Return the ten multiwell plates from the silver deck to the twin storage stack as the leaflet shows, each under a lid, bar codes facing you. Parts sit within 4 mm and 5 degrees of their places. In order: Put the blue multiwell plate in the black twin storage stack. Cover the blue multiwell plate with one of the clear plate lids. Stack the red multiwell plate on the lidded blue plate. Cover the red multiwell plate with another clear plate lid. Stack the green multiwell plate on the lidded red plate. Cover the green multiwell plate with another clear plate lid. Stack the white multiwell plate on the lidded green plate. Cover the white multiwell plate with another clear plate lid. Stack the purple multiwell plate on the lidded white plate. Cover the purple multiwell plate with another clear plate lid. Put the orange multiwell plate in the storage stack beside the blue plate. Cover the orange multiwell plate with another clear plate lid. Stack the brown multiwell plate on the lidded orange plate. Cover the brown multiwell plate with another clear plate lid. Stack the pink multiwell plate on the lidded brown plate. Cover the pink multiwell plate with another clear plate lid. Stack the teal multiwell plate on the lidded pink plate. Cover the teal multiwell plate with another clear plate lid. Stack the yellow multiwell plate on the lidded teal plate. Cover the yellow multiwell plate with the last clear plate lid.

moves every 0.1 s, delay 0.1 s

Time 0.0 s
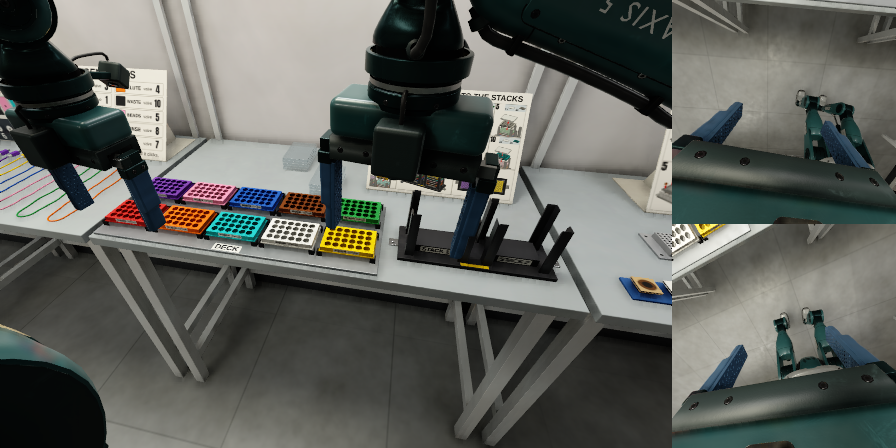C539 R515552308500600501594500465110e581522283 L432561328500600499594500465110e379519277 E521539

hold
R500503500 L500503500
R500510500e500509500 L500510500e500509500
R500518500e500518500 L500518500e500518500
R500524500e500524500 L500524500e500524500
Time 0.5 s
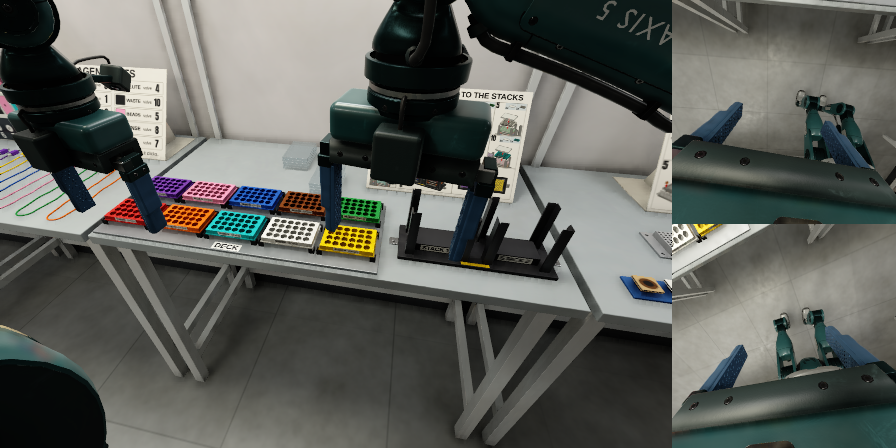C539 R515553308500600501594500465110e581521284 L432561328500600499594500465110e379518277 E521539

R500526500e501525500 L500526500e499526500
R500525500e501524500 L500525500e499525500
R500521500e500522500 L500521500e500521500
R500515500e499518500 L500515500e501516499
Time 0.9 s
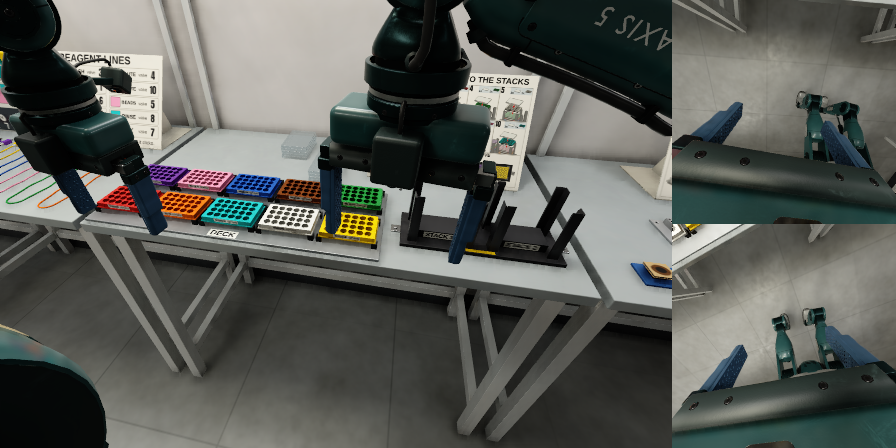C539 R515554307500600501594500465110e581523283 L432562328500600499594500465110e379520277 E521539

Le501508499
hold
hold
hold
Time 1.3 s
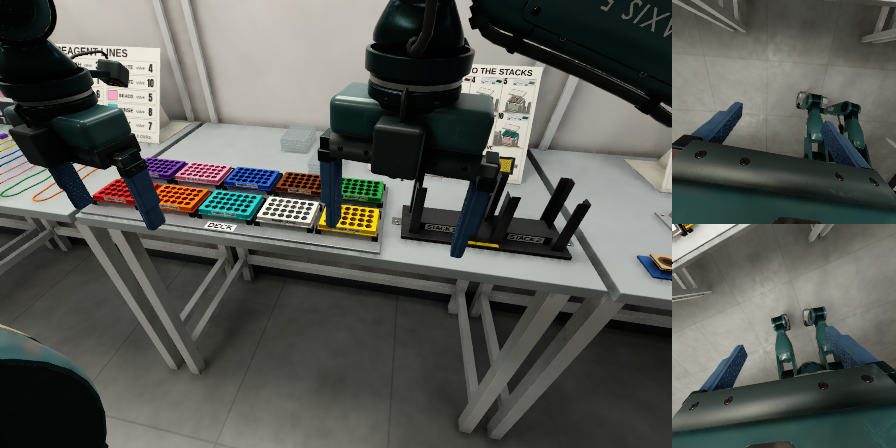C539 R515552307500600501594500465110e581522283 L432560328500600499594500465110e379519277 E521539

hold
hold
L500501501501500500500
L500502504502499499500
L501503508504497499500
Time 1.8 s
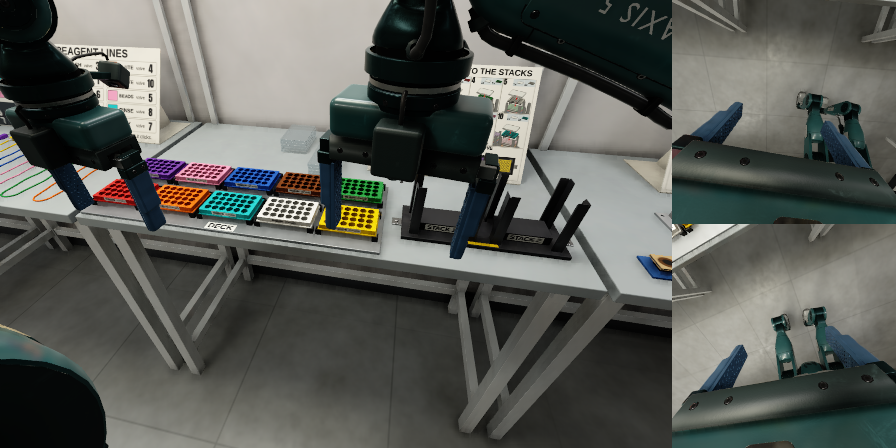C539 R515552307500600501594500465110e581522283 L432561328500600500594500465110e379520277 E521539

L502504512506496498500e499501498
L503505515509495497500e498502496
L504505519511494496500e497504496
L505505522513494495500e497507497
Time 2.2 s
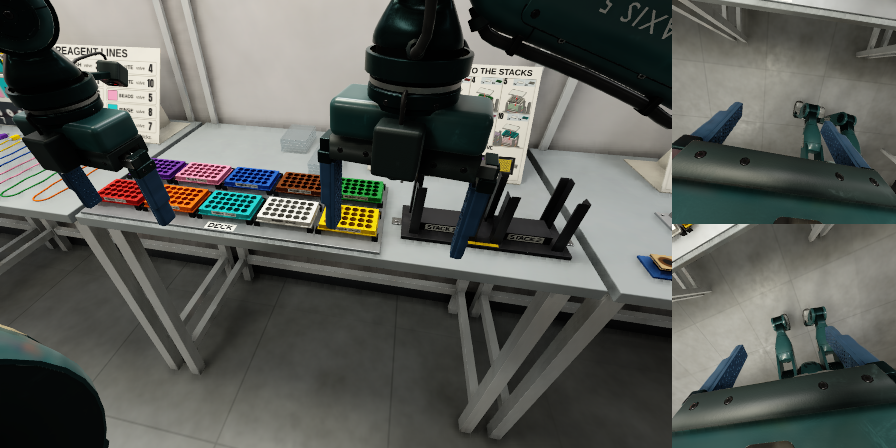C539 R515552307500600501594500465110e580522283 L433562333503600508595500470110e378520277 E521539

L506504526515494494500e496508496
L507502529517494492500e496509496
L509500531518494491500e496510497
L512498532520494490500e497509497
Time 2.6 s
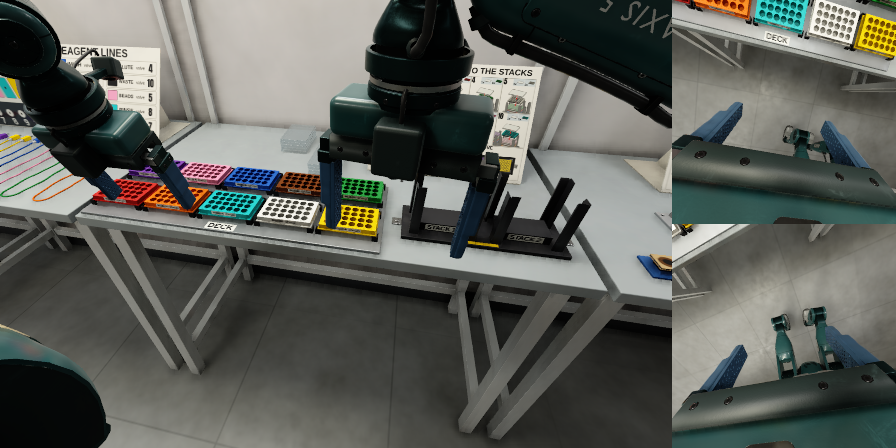C539 R515552307500600501594500465110e581522283 L435564343509595529598497479110e377523275 E521539

L516494532521496488500e497510497
L519489531522498487500e497511498
L522485529523501486500e497512498
L526479527525505486500e497512498
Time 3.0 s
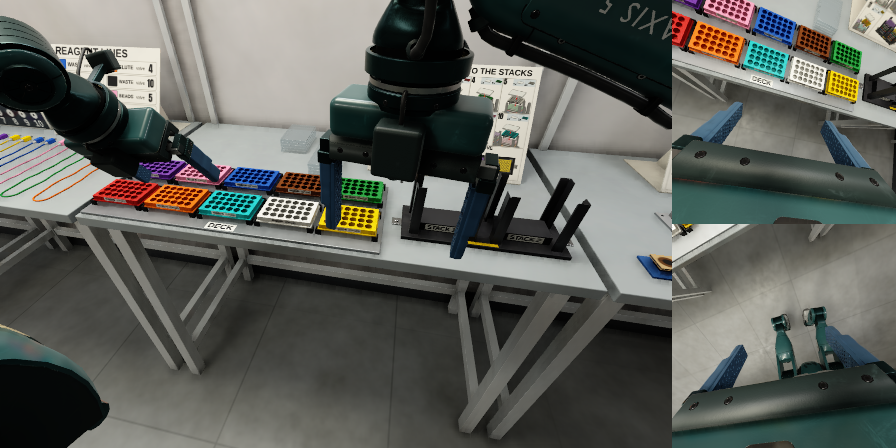C539 R515552307500600501594500465110e581522283 L441562357521580557598487483110e376528275 E521539

L530472523527509487500e497513499
L533465517530513489500e498512500
L536459511534518493500e499513502
L537453503538522499500e500512504
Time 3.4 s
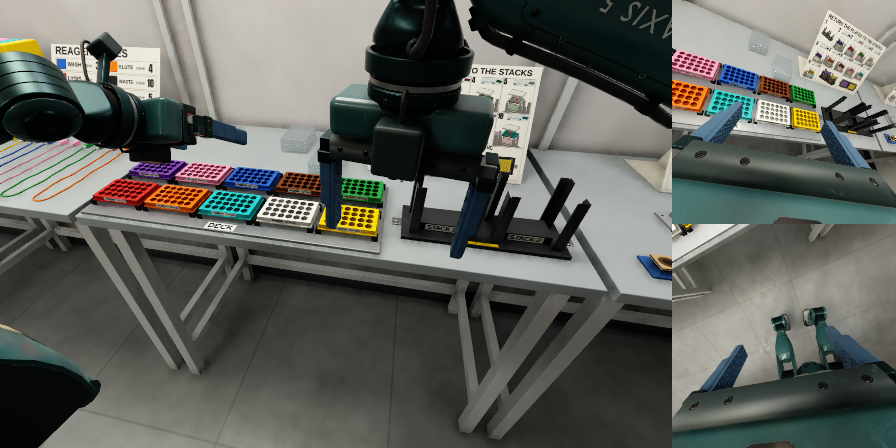C539 R515552307500600501594500465110e581522283 L455549368544542580590481461110e375535275 E521539

L538450494543524506500e501512507
L538449483548525512500e500511507
L538454472552525516500e501510509
L537462463554525519500
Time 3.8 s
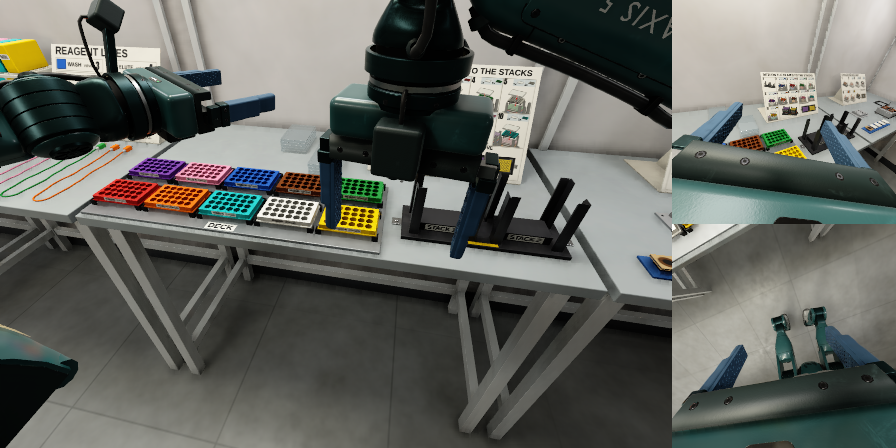C539 R515552307500600501594500465110e581522283 L469531366566503575573518434110e375539277 E521539

L537474454556525521500
L535485447557525521500
L532497442556526521500
L526513441553526522500
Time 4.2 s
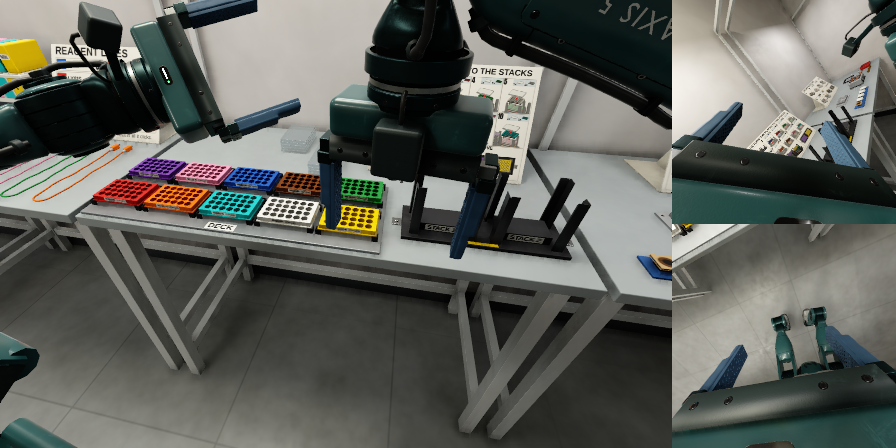C539 R515552307500600501594500465110e581522283 L487518345593481531530589465110e377542283 E521539

L518525444550527522500
L510535449547528523500e507500514
Re500499499 L501542458544528523500e507494513
Re500499499 L492547467541527524500e506491512
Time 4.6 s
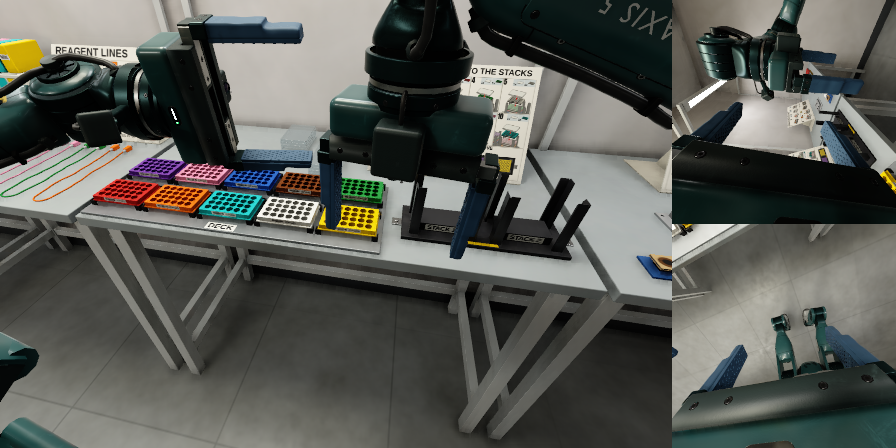C539 R515552307500600501594500465110e581522283 L494529322599508487496595530110e379542288 E521539

L483552475541528527500e506491511
L474555484541529530500e507488510
L469547496534524528500e506489509
L466538505527520526500e506490508
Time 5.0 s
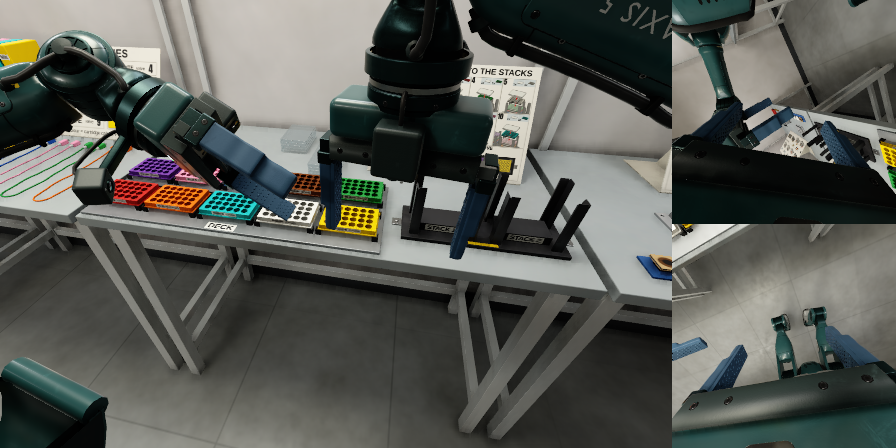C539 R515552307500600501594500465110e581522283 L487549313578555471487561578110e382537292 E521539

L463532511524518526500e506488507
L461524515521516526500e505488506
L461517516518514524500e505487504
L463511517515512523500
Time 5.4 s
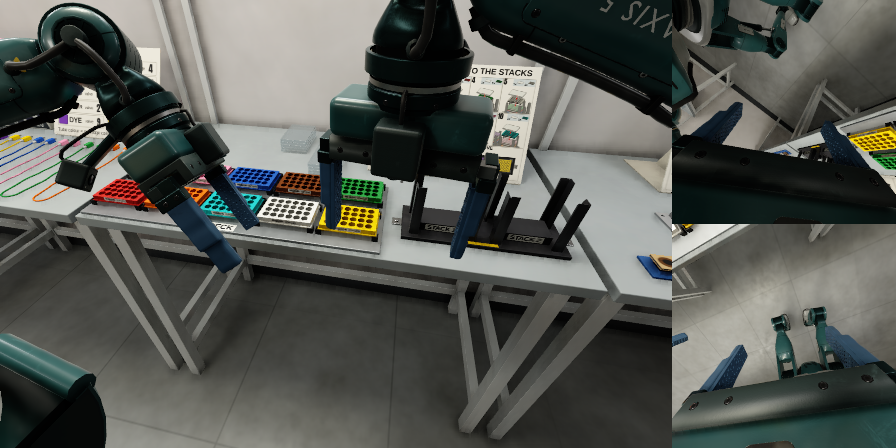C539 R515552307500600501594500465110e581522283 L474561317549584478492530595110e383534294 E521539

L465506517513509521500
L469502515511507519500
L473499513509505516500e501492500
L477497511507504513500e502492500
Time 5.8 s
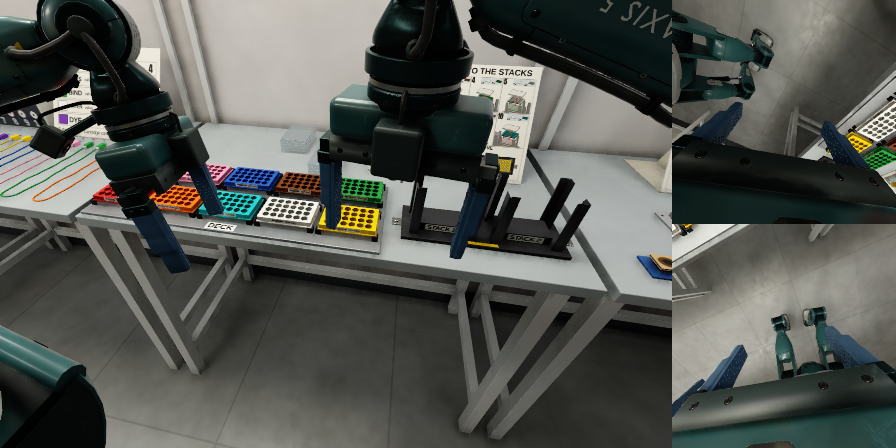C539 R515552307500600501594500465110e581522283 L457564325515599493501507600110e384530295 E521539

L482496508505503511500e501493500
L487497505504502508500
L492498503502501505500
hold
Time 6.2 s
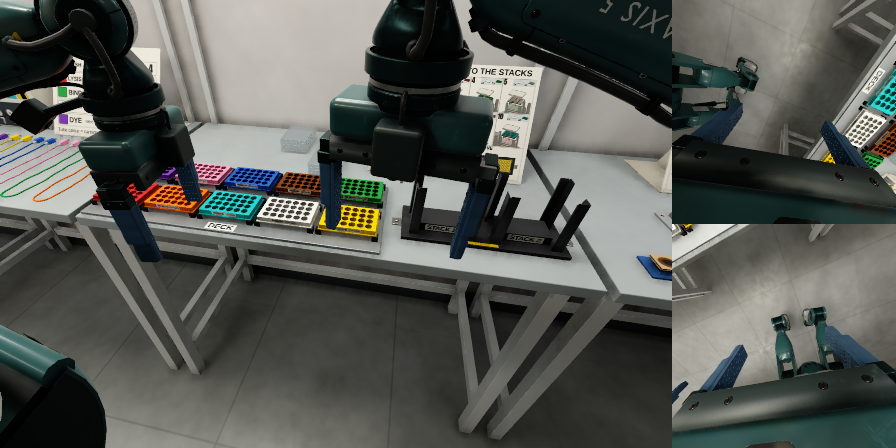C539 R515552307500600501594500465110e581522283 L451563328502600499504501600110e385528295 E521539

L499500501500500501500
hold
hold
R511502495500504500494e513493493 L500510498500500500494
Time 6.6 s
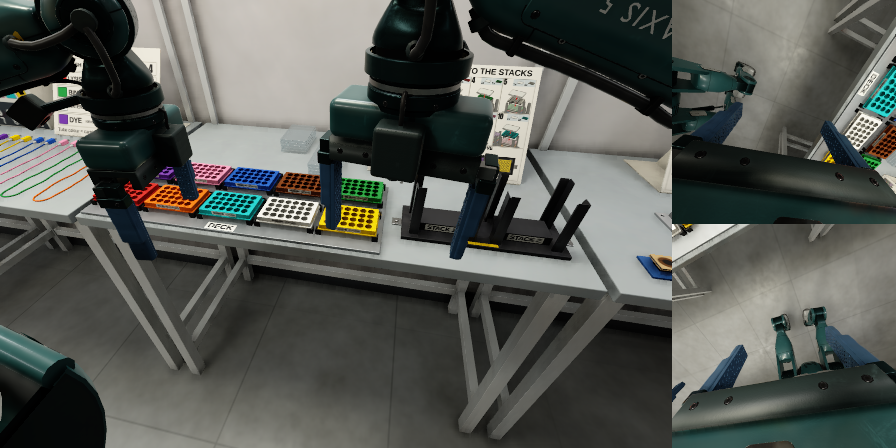C539 R515552307500600501594500465110e581522283 L450563328500600500505500600110e385528295 E521539

R523505488500509500500e528484483 L500520496
R537508480500514500500e542478471 L501528494
R545509475500518500500e548483465 L501530494
R550510473500519500500e550495463 L501526495500500499500
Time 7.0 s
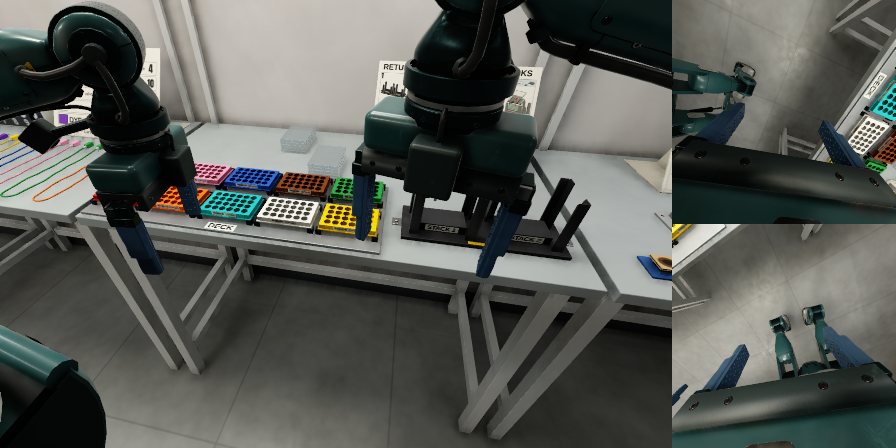C539 R523554303501600501589500454104e591516277 L450570327500600500504500600104e384531294 E521539

R550511473499519500500e547505463 L500517497
R550511473499519500500e544510461 L500510498
R550511473499520500500e542512457 L500507499
R550511472499520500500e539513452
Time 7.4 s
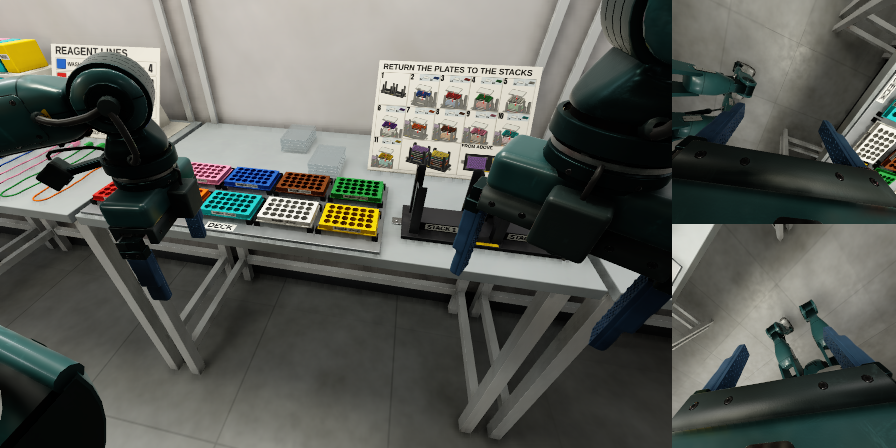C539 R544559291500600501573500431104e611517260 L450578325500600500504500600104e382534292 E521539

R551511472499519500500
R551511473500519500500
R551511473500519499500
R550511473499519499500
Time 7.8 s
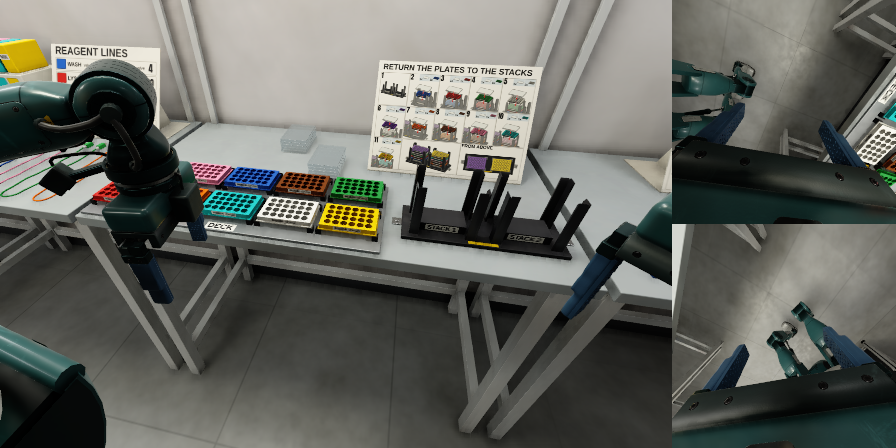C539 R568564278499600501547501412104e629526232 L450579325500600500504500600104e382534292 E521539

R550511473499519499500
R551511473499520500500
R551511473500519500500
R548511474500518499500
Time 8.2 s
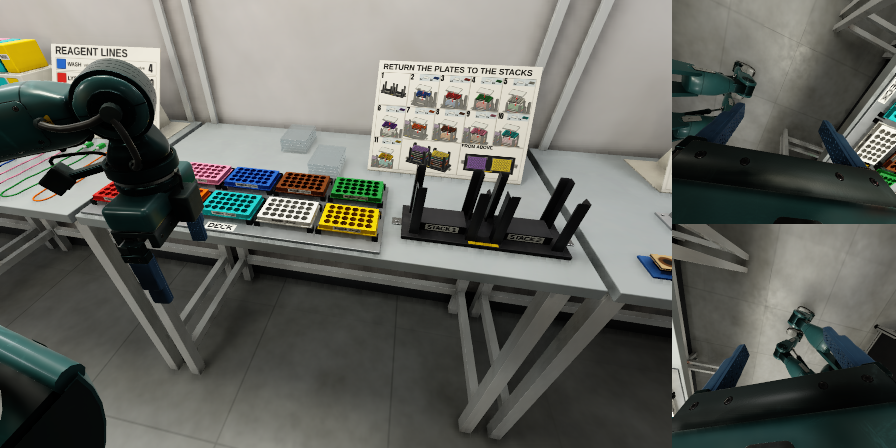C539 R586568268500600500524500403104e633533213 L450579325501600500504500600104e382534292 E521539

R544510476499517499500
R534507482499513499500
R524505488500509499500
R514503494
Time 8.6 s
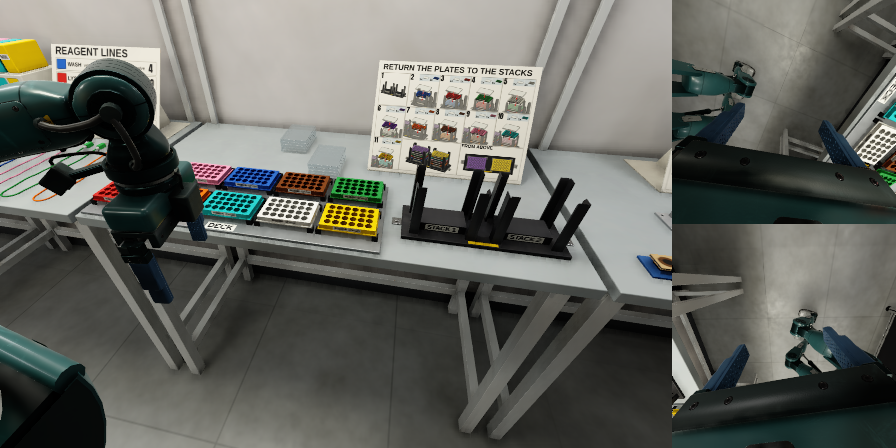C539 R605573257500600500499500400104e630541190 L450579325500600500504500600104e382534292 E521539

R508501497500502500500
R504500498
hold
R500500500
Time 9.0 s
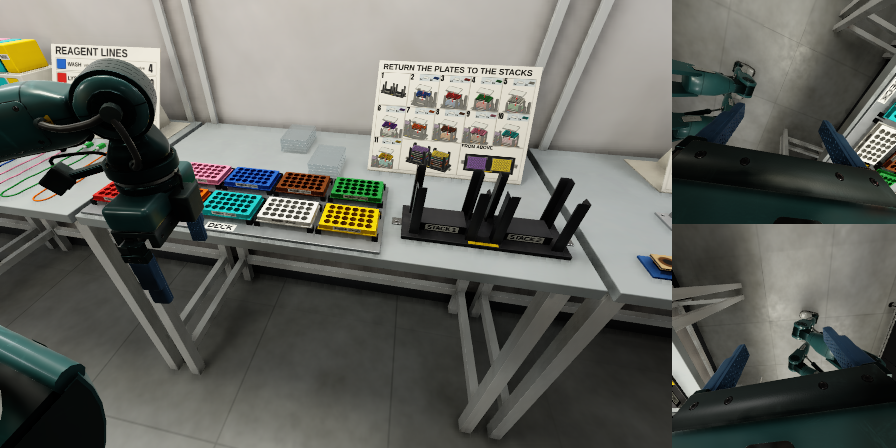C539 R608573256500600500495500400104e629542188 L450579325500600500504500600104e382534292 E521539

hold
hold
B503502499
B508506498
B515512496
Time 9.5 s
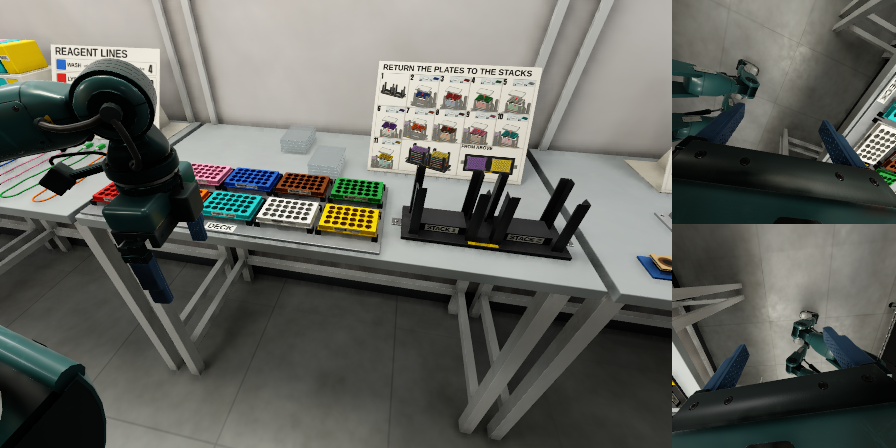C539 R608573256500600500496500400104e629542188 L450579325500600500504500600104e382534292 E521539

B521517495
B527521494
B532524493
B536527491
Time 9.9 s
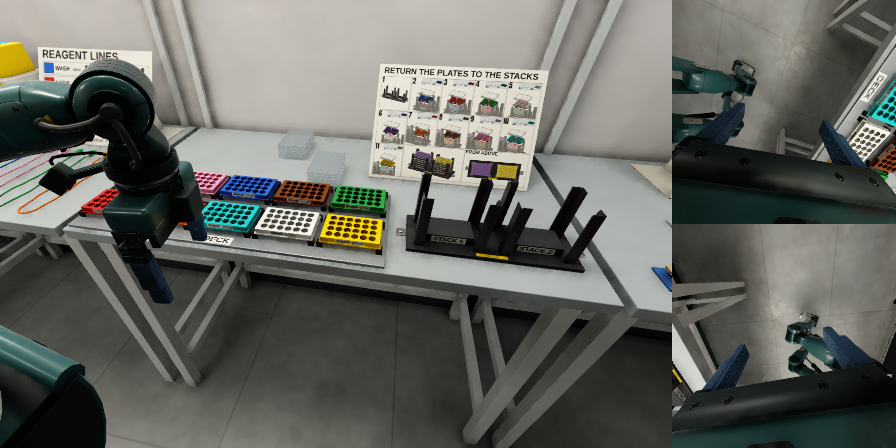C539 R608573256500600500496500400104e629542188 L450579325500600500504500600104e382534293 E521539

B540531490
B543534489
B546536488
B548537488
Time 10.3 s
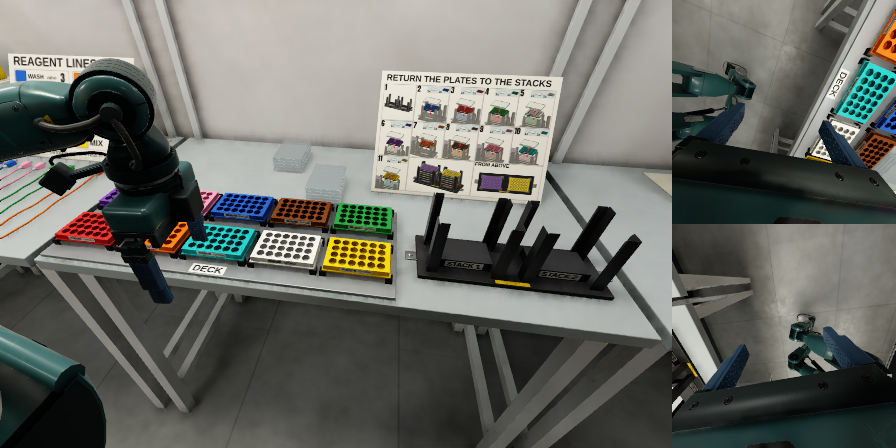C539 R608573256500600500496500400104e631542186 L450579325500600500504500600104e383534289 E521539

B550537488
B550538488
B550538488
B548537488
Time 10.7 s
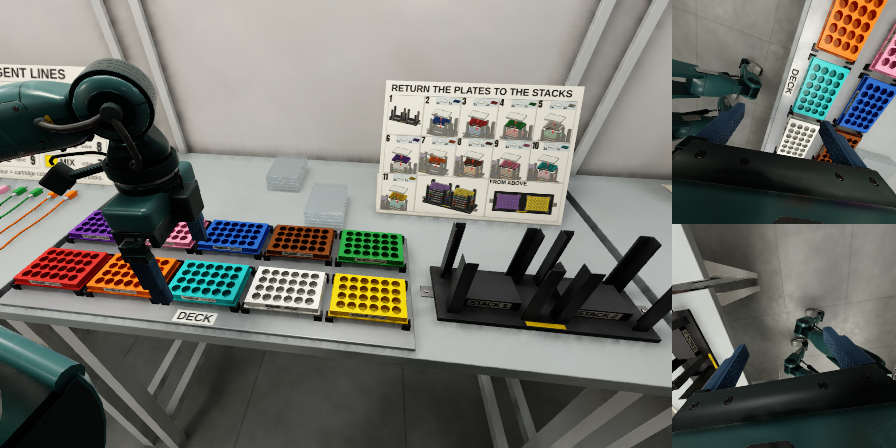C539 R608573256500600500496500400104e629542188 L450579325500600500504500600104e382534292 E521539

B546535488
B543533489
B540530490
B536527491
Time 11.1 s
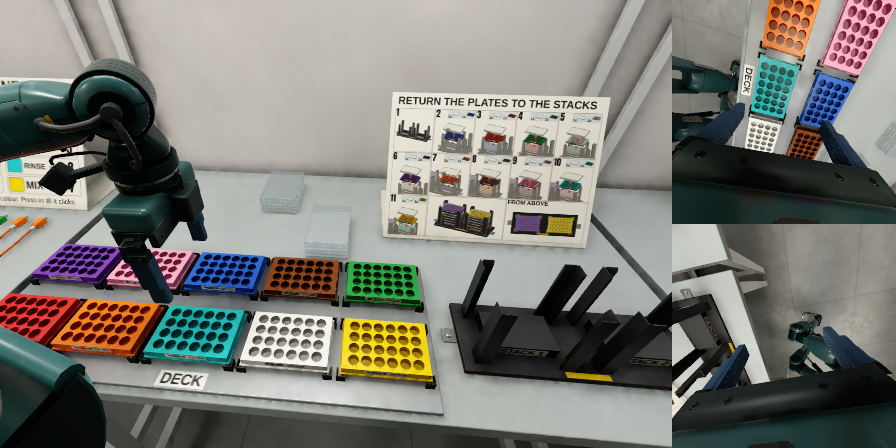C539 R608573256500600500496500400104e629542188 L450579325500600500504500600104e382534292 E521539

B531524492
B526521494
B520516495
B514511497
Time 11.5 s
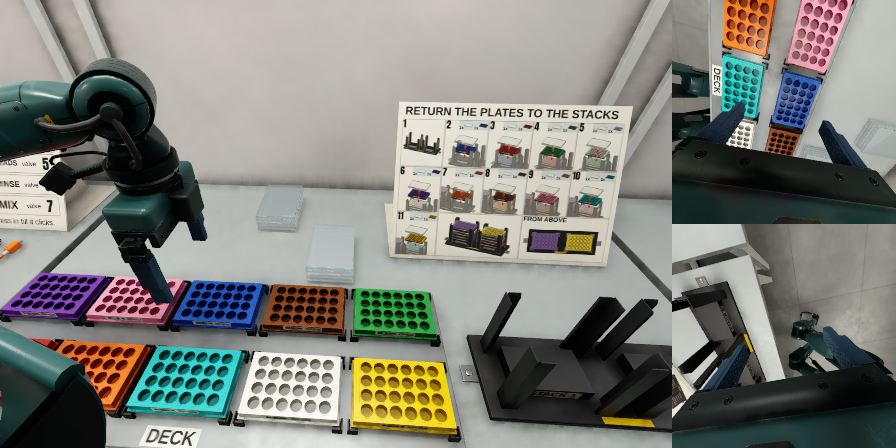C539 R608573256500600500496500400104e630542187 L450579325500600500504500600104e383534291 E521539

B508506498
hold
hold
hold
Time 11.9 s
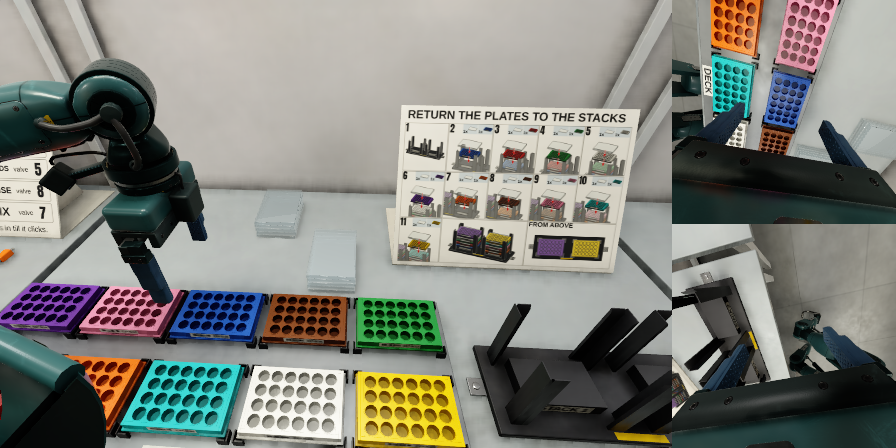C539 R608573256500600500496500400104e629542188 L450579325500600500504500600104e382534292 E521539

hold
hold
hold
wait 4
L504511502
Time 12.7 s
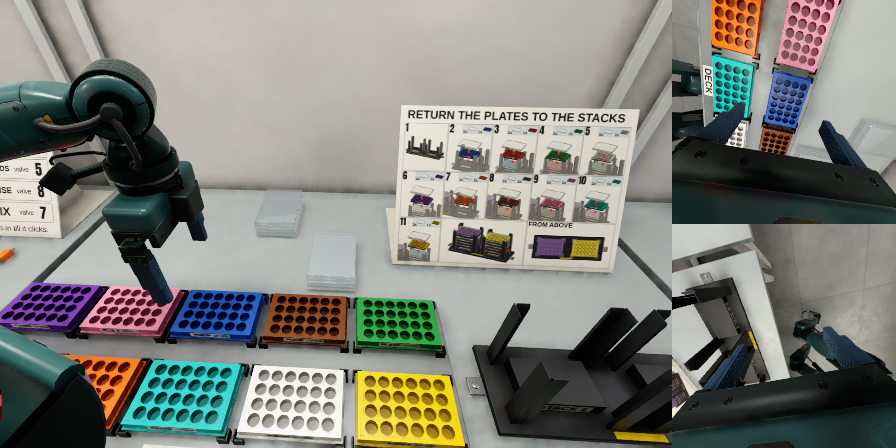C539 R608573256500600500496500400104e629542188 L450579325500600500504500600104e382534292 E521539

L508522503
L510532504500501500500
L509537504
L507540503
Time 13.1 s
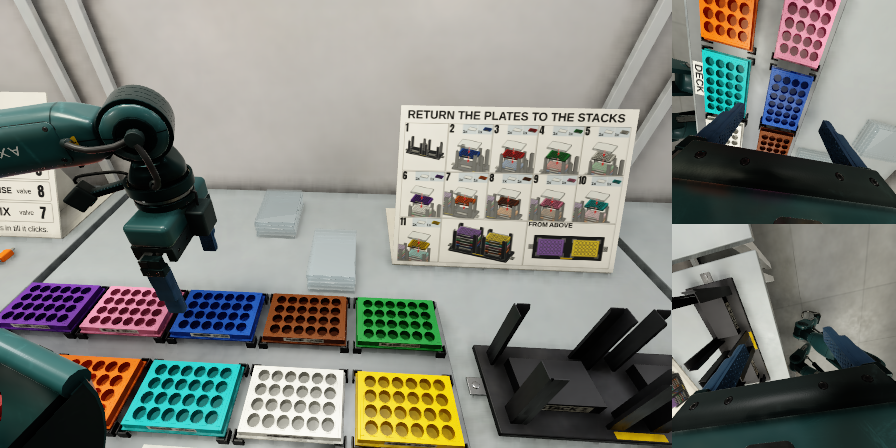C539 R608573256500600500496500400104e629542188 L453589327500600500505500600104e385534296 E521539

L505539502
L503533501500501500500
L502525500
L501517500
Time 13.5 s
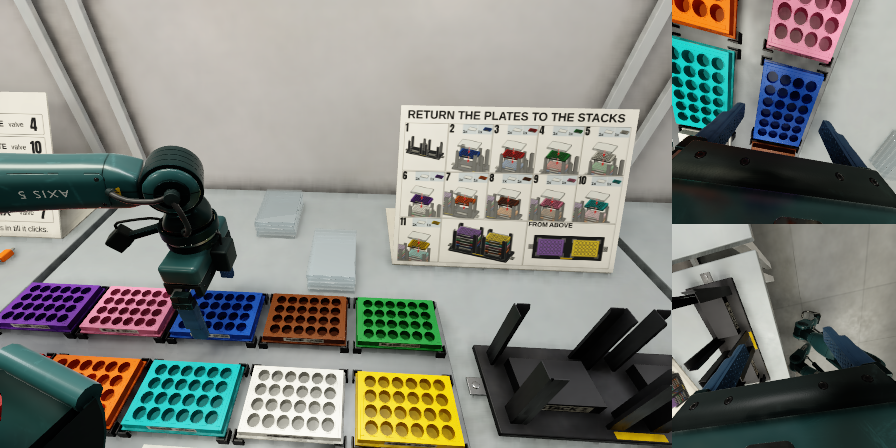C539 R608573256500600500496500400104e629542188 L455603327500600500506500600104e386536299 E521539

L501511500
L500505501
hold
hold
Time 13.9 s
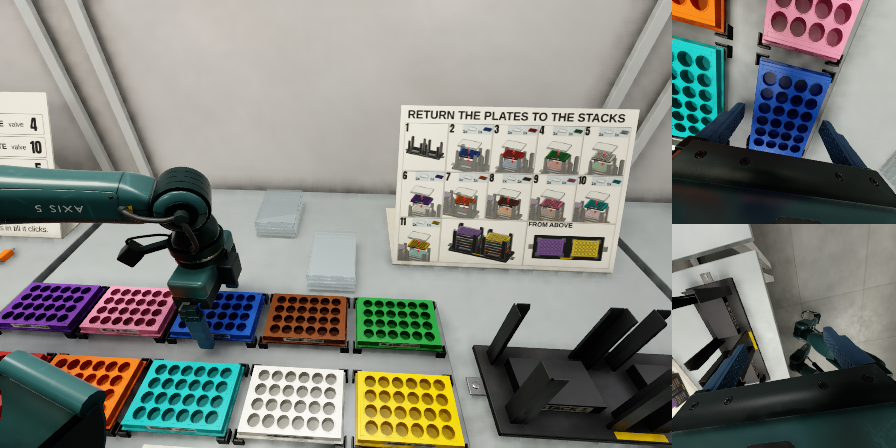C539 R608573256500600500496500400104e629542188 L455609328500600500506500600104e387536300 E521539

hold
L500500499500500500466
hold
L500500500
hold
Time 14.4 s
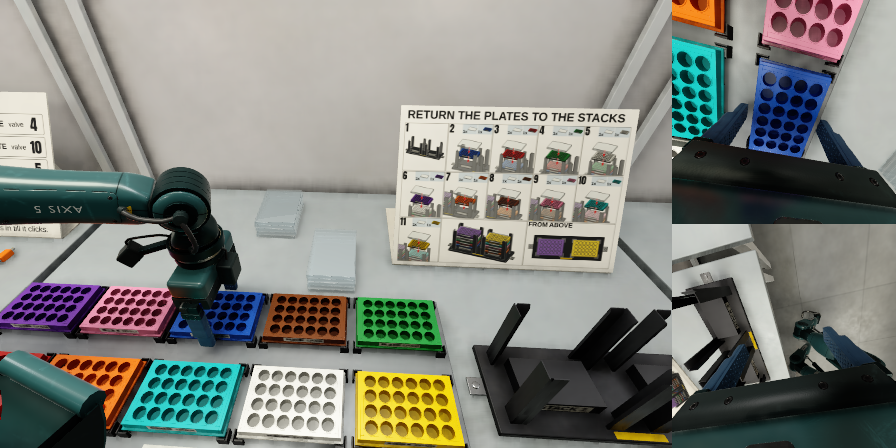C539 R608573256500600500496500400104e629542188 L455609327500600500506500600092e387537300 E521539

hold
hold
L501493500
L502481500
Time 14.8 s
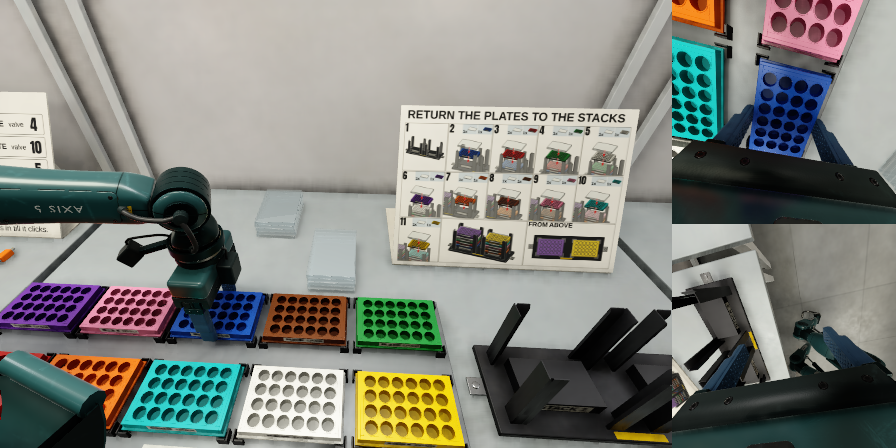C539 R608573256500600500496500400104e629542188 L455609328500600500506500600080e387536300 E521539

L511471498
L526467494
L540470492
L549476490501500500500
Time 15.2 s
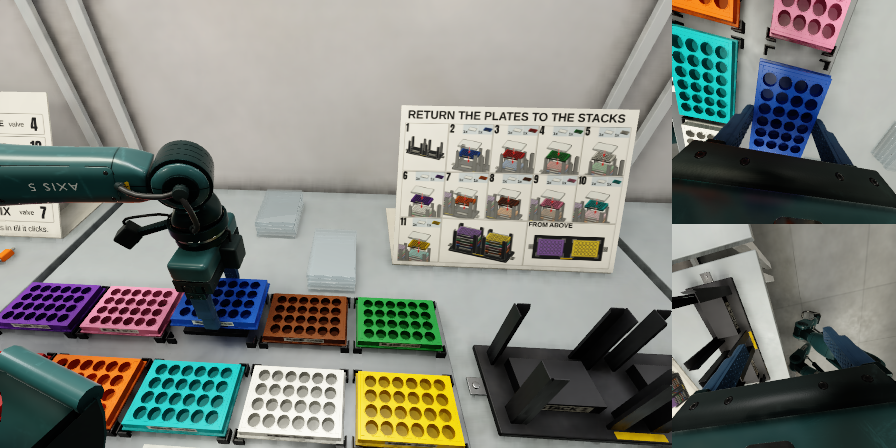C539 R608573256500600500496500400104e630542188 L460598326500600500506500600080e390533303 E521539

L553482489
L554484489500500500500e550474530
L554484489e553474525
L554483489e554478520
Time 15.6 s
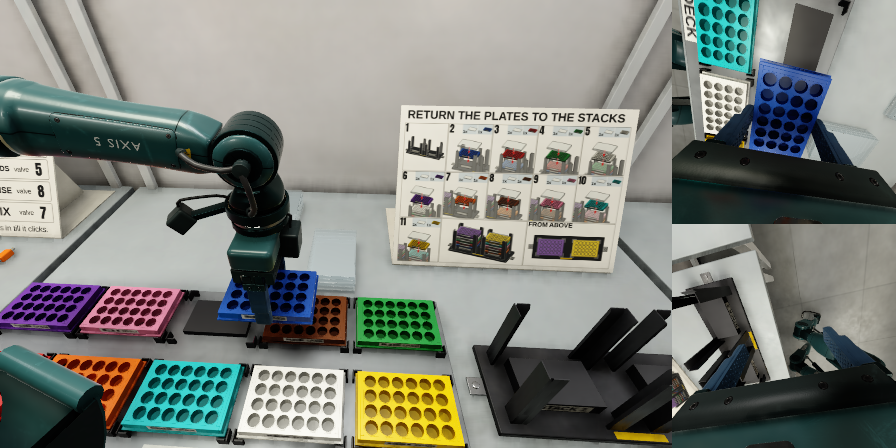C539 R608573256500600500496500400104e629542188 L482590322500600500506500600080e408523316 E521539

L554485489e554482515
L554486489501499499500
L555488489
L556490489
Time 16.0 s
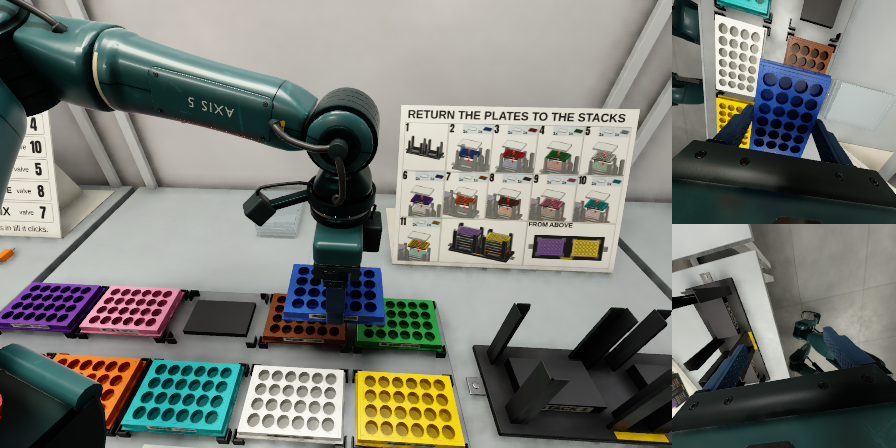C539 R608573256500600500496500400104e629542188 L505583316500600500506500600080e431514323 E521539

L556492489
L556493489
L556494488e556496492
L556496488
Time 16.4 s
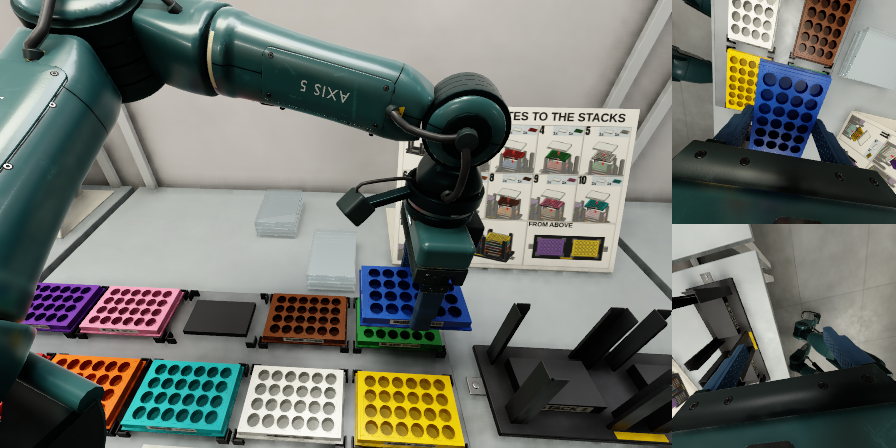C539 R608573256500600500496500400104e629542188 L532579310500600500505500600080e462511323 E521539

L557497489
L557498489
L556499490501500500500
L553499490
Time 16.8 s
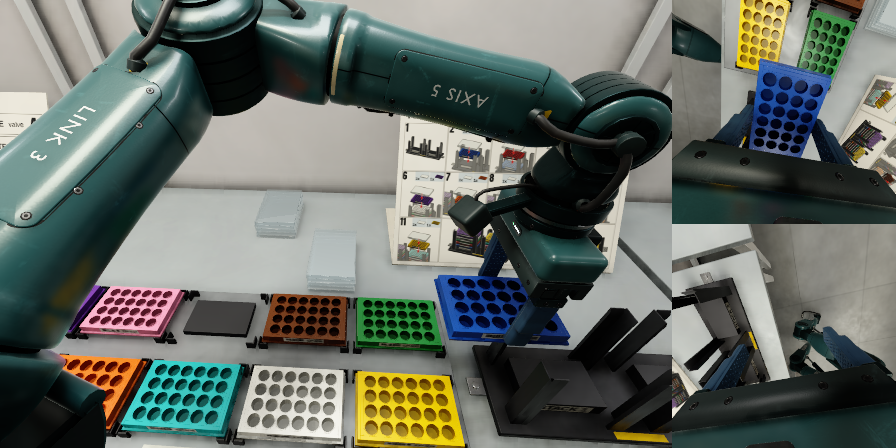C539 R608573256500600500496500400104e629542188 L556578305500600499505501600080e485514315 E521539

L544499492
L532500495
L520500497
L512500499
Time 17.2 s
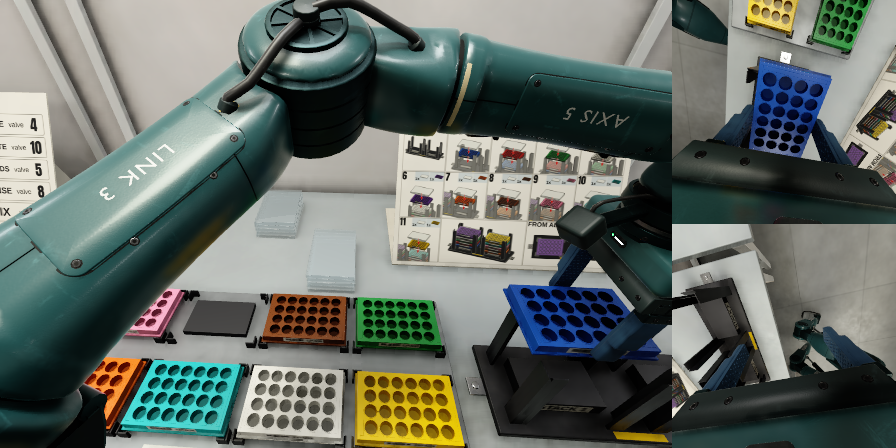C539 R608573256500600500496500400104e629542188 L572578301499600500505500600080e497517308 E521539

L506500500
hold
hold
hold
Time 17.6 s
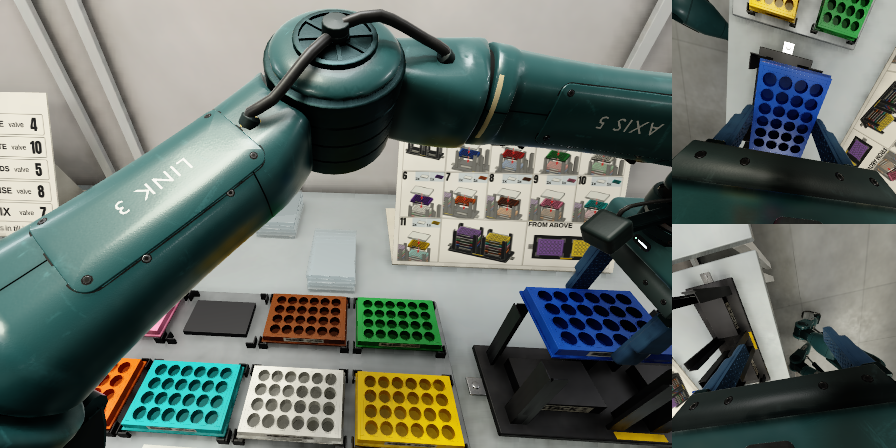C539 R608573256500600500496500400104e629542188 L575578301500600500505500600080e500519306 E521539

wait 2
L501503496499501501500
L501507492499501502500
L501509492
L501509495
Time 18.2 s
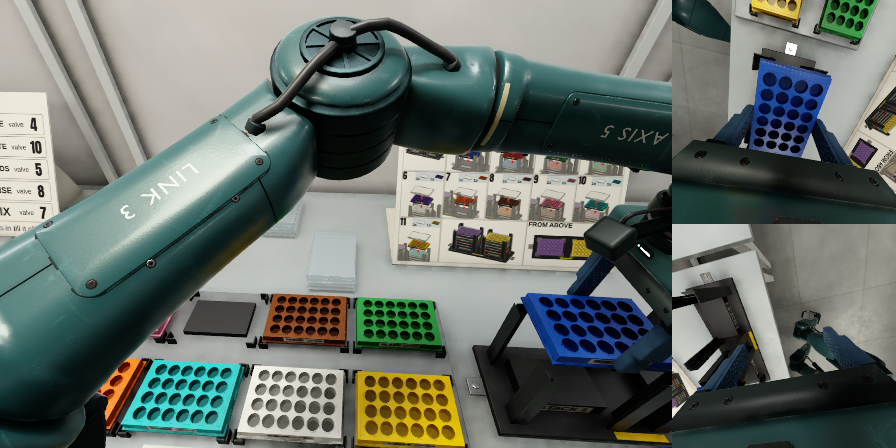C539 R608573256500600500496500400104e629542188 L575580299498600499506501600080e501519305 E521539

L500509498499500500500
L500511500
L500518501
L500526500
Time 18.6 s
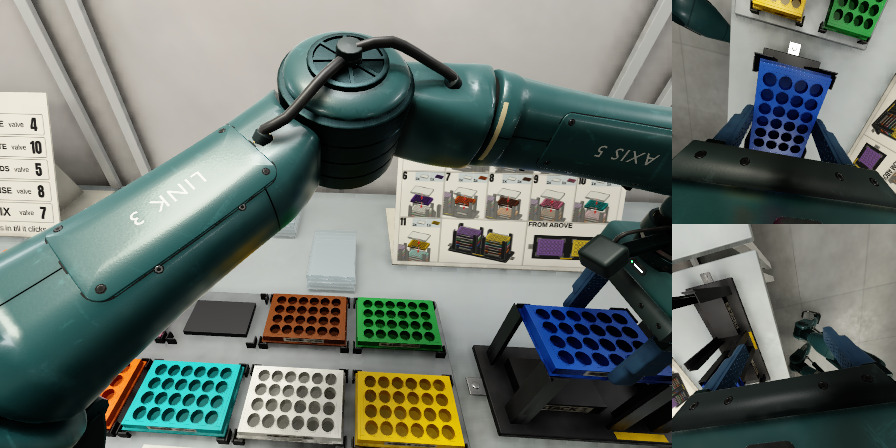C539 R608573256500600500496500400104e629542188 L575584298498600498506502600080e502522306 E521539

L500535499
L500540499
L500535500
L500526500
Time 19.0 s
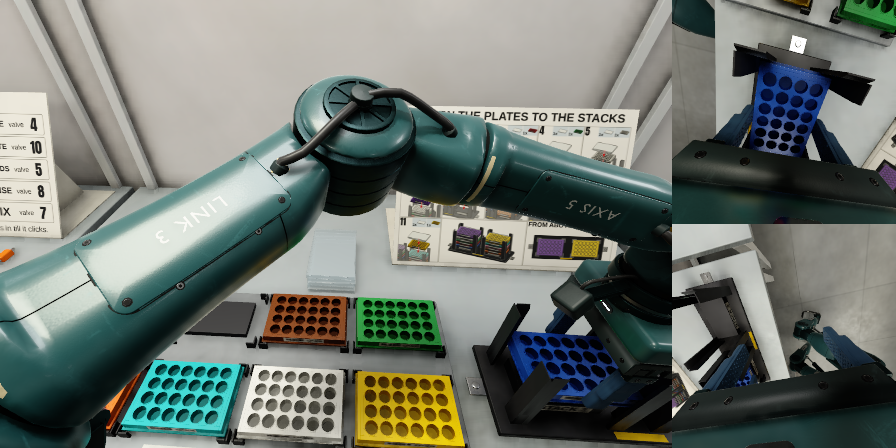C539 R608573256500600500496500400104e629542188 L575599298498600498506502600080e503529307 E521539

L500516500
L500510500
L500504500
hold
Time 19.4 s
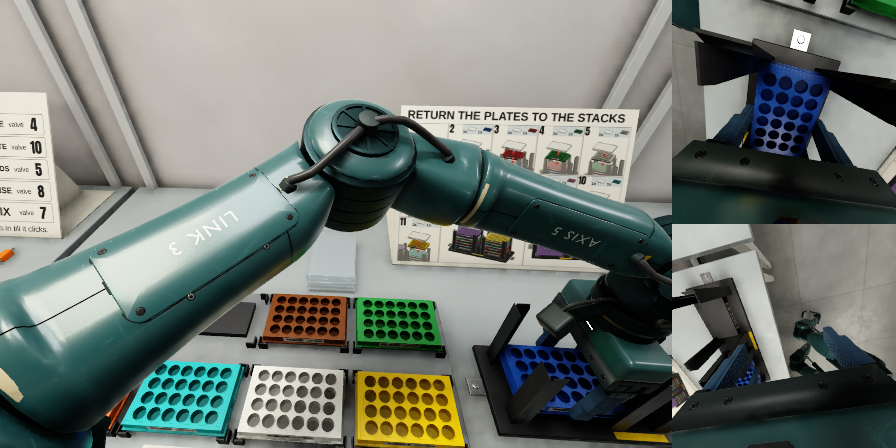C539 R608573256500600500496500400104e629542188 L576606298498600498506502600080e504533307 E521539

hold
L500501500500500501524
hold
hold
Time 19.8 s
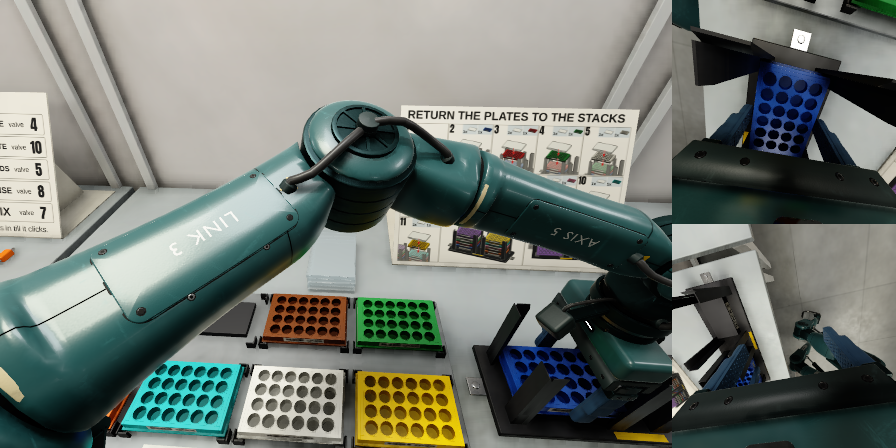C539 R608573256500600500496500400104e629542188 L576606298498600498506502600089e504533307 E521539

hold
hold
hold
L500494500
L500483500
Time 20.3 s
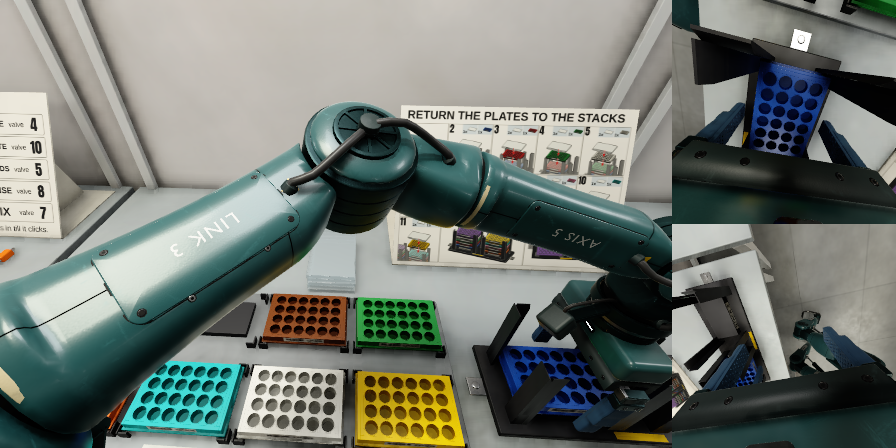C539 R608573256500600500496500400104e629542188 L575606298498600498506502600104e504533307 E521539

L499470501500503500500
L497461503500508500500
L492455508500512500500e489474503
L487452513500514500500
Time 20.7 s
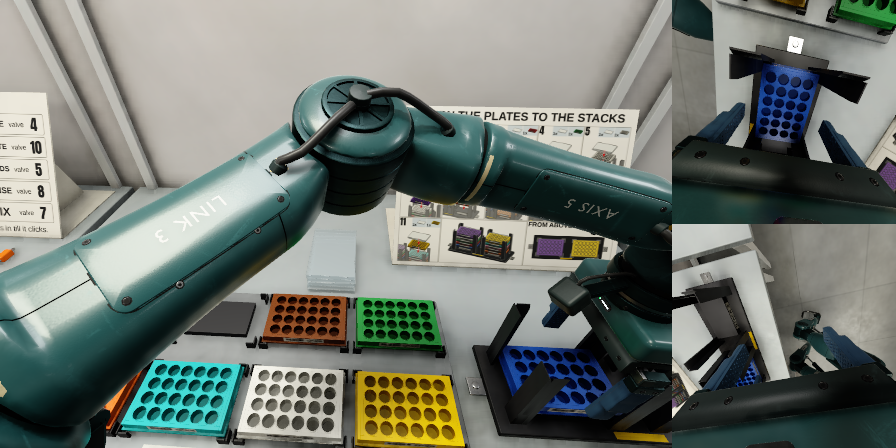C539 R608573256500600500496500400104e629542188 L575595299498600499511502599104e502527307 E521539

L480455519500515500500
L474461525499515500500
L468470531499515500500
L463480534500515500500
